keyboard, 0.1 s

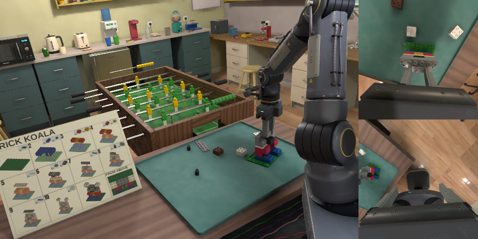R 643 263 868, 0 100 0, 96 0 -28, 110. L 288 524 969, 0 100 0, 68 0 73, 30. Base. Camera 642, -4 41 91, 100 10 0

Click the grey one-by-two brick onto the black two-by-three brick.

L> f1 x30
